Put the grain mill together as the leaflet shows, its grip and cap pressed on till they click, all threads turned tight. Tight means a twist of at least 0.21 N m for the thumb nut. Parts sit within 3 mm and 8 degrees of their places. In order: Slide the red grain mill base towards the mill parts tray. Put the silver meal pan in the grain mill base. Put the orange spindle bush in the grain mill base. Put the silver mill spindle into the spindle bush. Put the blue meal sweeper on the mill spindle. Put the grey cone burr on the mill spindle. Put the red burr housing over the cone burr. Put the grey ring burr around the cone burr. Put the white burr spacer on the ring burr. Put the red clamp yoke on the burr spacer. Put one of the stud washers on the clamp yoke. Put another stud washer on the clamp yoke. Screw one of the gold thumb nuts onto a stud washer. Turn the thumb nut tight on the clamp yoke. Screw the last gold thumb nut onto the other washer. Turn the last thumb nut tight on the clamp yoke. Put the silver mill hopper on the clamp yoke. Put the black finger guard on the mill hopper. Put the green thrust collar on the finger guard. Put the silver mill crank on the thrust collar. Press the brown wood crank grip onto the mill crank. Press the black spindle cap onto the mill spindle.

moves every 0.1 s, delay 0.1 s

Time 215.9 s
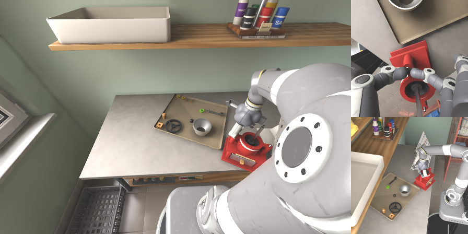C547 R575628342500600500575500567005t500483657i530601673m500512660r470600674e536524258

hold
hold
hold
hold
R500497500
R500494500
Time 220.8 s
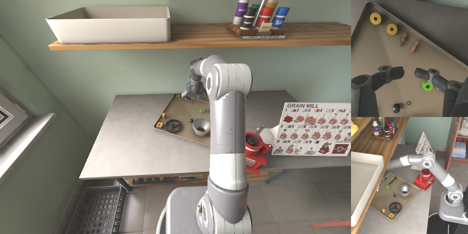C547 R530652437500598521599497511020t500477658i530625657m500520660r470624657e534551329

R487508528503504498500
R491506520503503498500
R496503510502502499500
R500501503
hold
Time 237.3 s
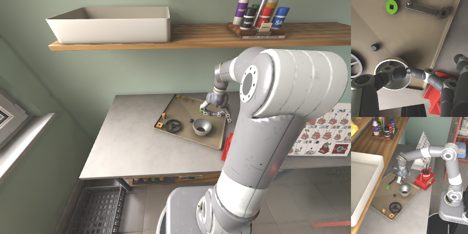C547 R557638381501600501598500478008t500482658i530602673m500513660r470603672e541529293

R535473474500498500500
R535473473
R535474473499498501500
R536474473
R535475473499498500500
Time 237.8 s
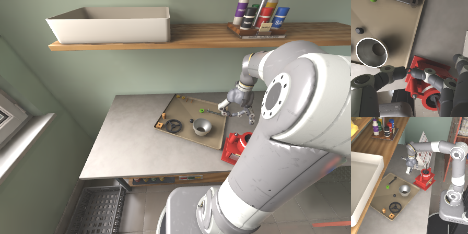C547 R576622366499600502598501482008t500482658i530600673m500513660r470600673e542525278

R531478476
R527481478499498499500
R524484479
R524484479500499500500
R528483474500498500500
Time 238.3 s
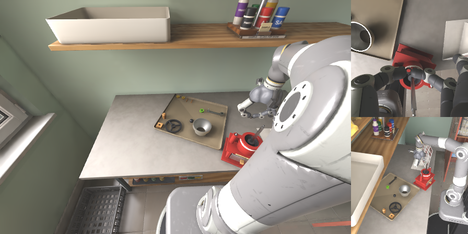C547 R592611352500600501599501485008t500482658i530600673m500513660r470600673e541524269

R531483468499497500500
R531486462499497499500
R528493460499496499500
R518510461499496499500
R509526466498496499500
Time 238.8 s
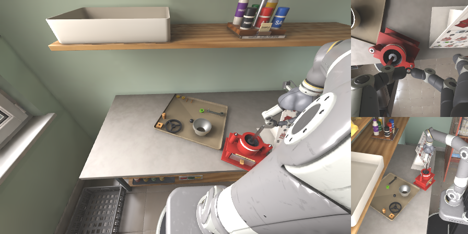C547 R608605333500600502600500491008t500482658i530600673m500513660r470601673e540524262

R502534478
R499536491499498499500
R499531498
R500522500
R500511500
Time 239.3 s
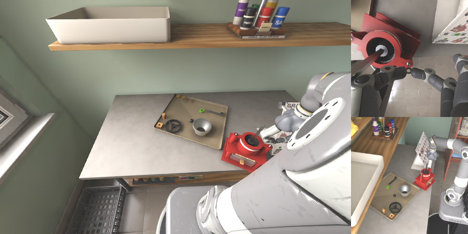C547 R609623325501600500600499495008t500482658i530600673m500513660r470601673e539524260

R500503500
hold
hold
R500502500
R499504500500501501500
R499505500
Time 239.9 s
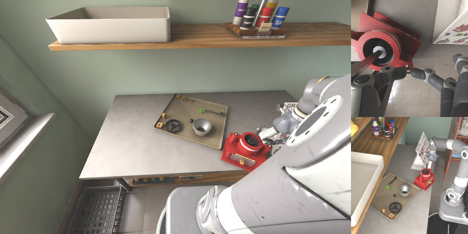C547 R609625325501600500600499495008t500482658i530600673m500513660r470601673e540524261

R500504499
R500502499
hold
hold
R500500501
R500501501
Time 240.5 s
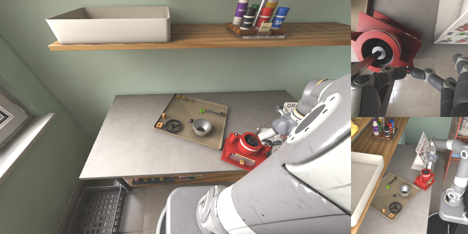C547 R609626324500600500600500494008t500482658i530600673m500513660r470601673e540524261

R500502501
R500503500
R500504500
R500505500
R500505500
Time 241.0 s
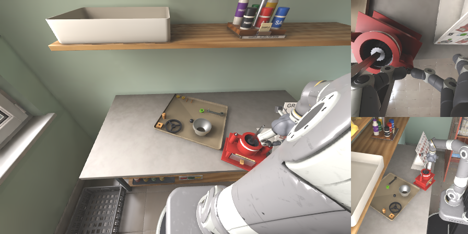C547 R609628325500600500600500494007t500482658i530600673m500513660r470601673e541524262

R500504500
R500503500
hold
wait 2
Rt500502499m500498499
Rt500499500m500499500
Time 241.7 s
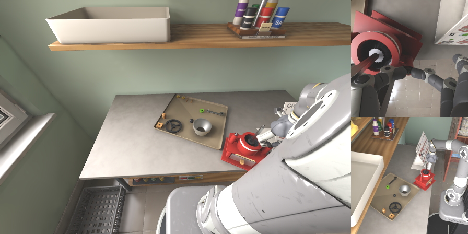C547 R609630325500600500600500494007t500482658i530600673m500513660r470601673e541524263

Rt500498500m500502500
Rt500497500m500503500
Rt500495500i500506497m500507500r500506497
Rt500497500i500514492r500513492
Ri500516490r500516490
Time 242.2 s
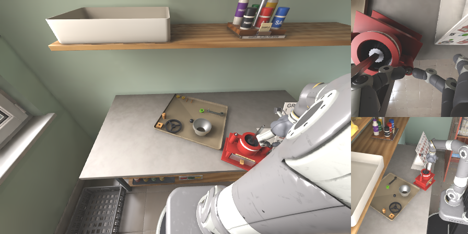C547 R609630325500600500600500494015t500479658i530603672m500517660r470603672e541524263

Ri500516489r500515490
Ri500512491r500511492
Rr500508494
Ri500504496r500505496
hold
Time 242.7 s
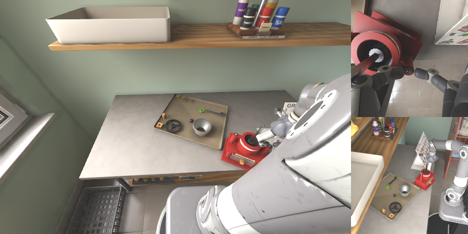C547 R609630325500600500600500494019t500478658i530623658m500520660r470623659e541524263

Rr500501499
hold
Ri500503497
R500496500i500503497r500502498
R500488500i500503497
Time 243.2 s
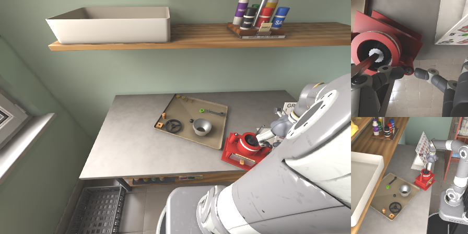C547 R609629325500600500600500494019t500478658i530619662m500520660r470623659e541524263

R500484500i500503497
R500484500i500503497
R500488500i500503497
R500494500i500503497
Ri500504496
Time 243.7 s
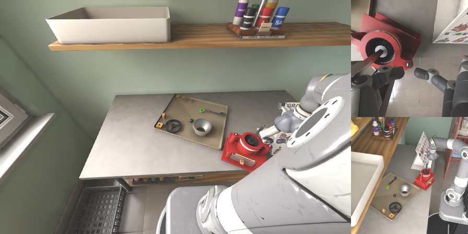C547 R609622325501600500600499494019t500478658i530616664m500520660r470623659e540524260

hold
Ri500506495
Rt500497503i500505496m500503503
Rt500483514i500504497m500518513
Rt500460521i500505496m500543520
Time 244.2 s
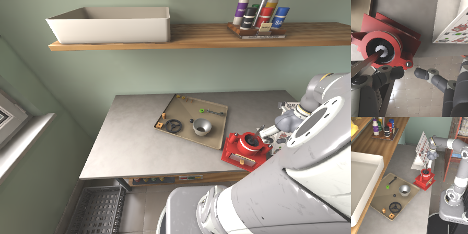C547 R609622325500600500600500494022t500476660i530617663m500521662r470623659e540524260

Rt500443517i500505496m500558516
Rt500445505i500505495m500552505
Rt500466499i500504496
Rt500482496i500504496m500514497
Rt500492497i500503497
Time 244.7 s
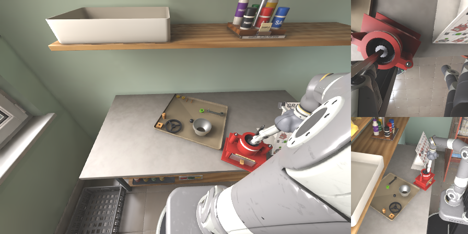C547 R609622325500600500600500494151t500413678i530620661m500587679r470623659e540524260

hold
R499496502500498500500t500502499i500504496m500496500r500502498
R496490505500495500500t500504500i500505495
R491485508500491499500t500511500m500489500
R488483510501487499500t500503501m500499501r500502498
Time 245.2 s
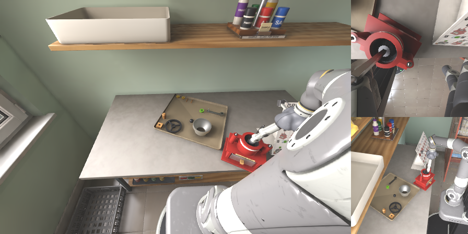C547 R607619326501600500600499500150t500412676i530619662m500586679r470622659e539524260

R485482510501485500500t500504501i500502498m500494502r500499500
R483484510500483500500t500503499i500505495m500496499r500503497
R481487509500482500500t500509499i500506495m500492499
R480490507501482500500t500509499m500493498
R480494506501482500500t500508499m500491499
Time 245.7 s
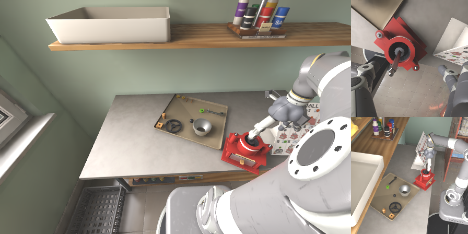C547 R598610332502600502595498531131t500422676i530620661m500576679r470620661e537524255

R480497506501482499500t500506499m500490499
R479500507500482499500t500506500m500489500
R479501506500482500500t500506500m500488500
R479503507501483500500t500507500m500487500
R478505507501483500500t500508500m500488500
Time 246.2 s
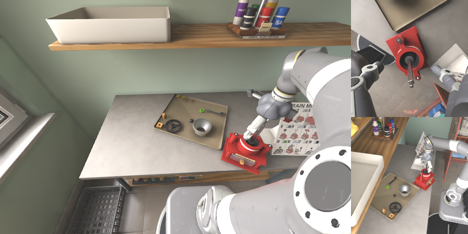C547 R587610335502600503578496562106t500431676i530625657m500560678r470621660e535525250

R478507508500482499500t500508500m500488500
R479508509500482499500t500509500m500495500
R479509510500482499500t500509500m500495500
R478509512501482500500t500509500m500495500
R479511514501482500500t500509500m500488500
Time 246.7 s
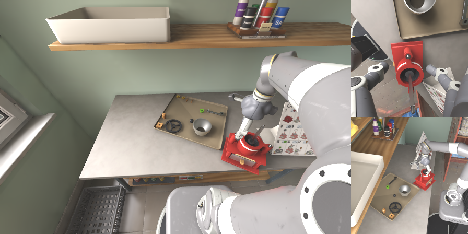C547 R575614341503600505552494585083t500442676i530625657m500548678r470621660e535525248

R480512516500482499500t500509500
R479512518500482499500t500511500m500488500
R479512520501483499500t500512500m500495500
R480512522501483499500t500512500m500489500
R481513525501482500500t500512500m500489500
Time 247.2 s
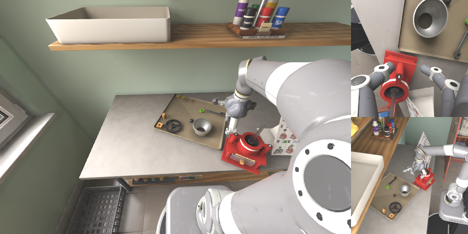C547 R563621351503600506519494598055t500456676i530625657m500534678r470621660e537524254

R482513528501482500500t500512500m500488500
R482513529501482499500t500513500m500494500
R482513532501482499500t500513500m500495500
R483513535500482499500t500502500m500498500
R485513538501482499500t500503498i500498502m500492498r500502498
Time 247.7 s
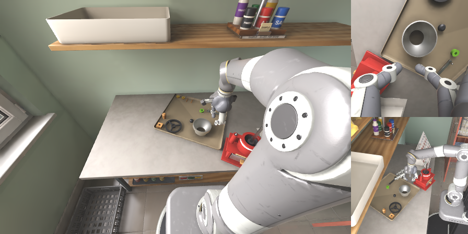C547 R553628367502600507484493598026t500473676i530625657m500522678r470621660e538524269

R485512540501482499500t500504500i500500499m500497500r500504497
R485511542501482499500t500504499i500499500m500498499
R486511544501482499500t500506499i500498502m500496499r500500499
R488511545501482499500t500502500i500503497m500501500r500502498
R489510546501482499500m500499500r500501499
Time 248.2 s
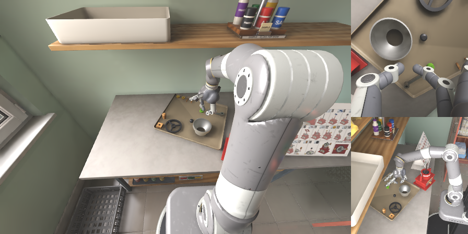C547 R544635391502600507450495587016t500477675i530619662m500517677r470622659e538529291

R489510547501482499500t500503499i500501499m500495499r500497503
R490509547502483499500t500499500i500504496m500501500r500501499
R490508545502483499500t500503499i500503498m500497499r500498502
R491508543501482499500t500500501i500505496m500504502r500503497
R491509540501482499500i500505496r500502498
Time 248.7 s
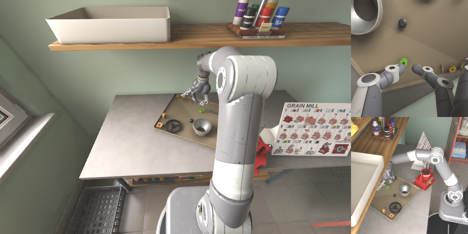C547 R538640416501600508423496564013t500479675i530621661m500515677r470623659e538539315

R491508538501482499500t500500501
R490507534502482499500m500502500
R489509530502482499500
R488509527501482499500
R487508524501482499500
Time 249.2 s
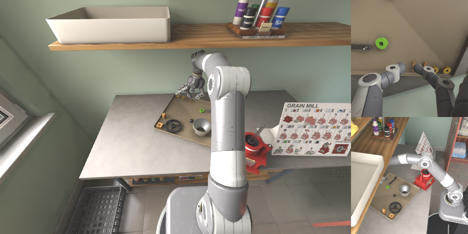C547 R532645436500600509406497533016t500479676i530624657m500519678r470625657e538553332

R486508521501482499500
R486508519501483499500
R485508518501483499500
R483508517501482499500
R482506516501483499500
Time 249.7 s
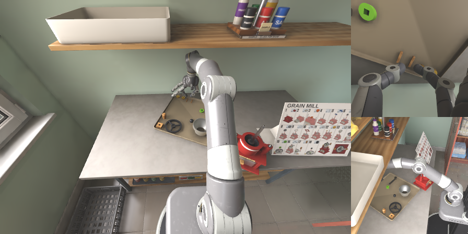C547 R524650447499600509400499499017t500479676i530624657m500519678r470625657e536566342

R483505517501485499500
R485503516501487500500
R488502514501490500500
R492501509501494500500
hold
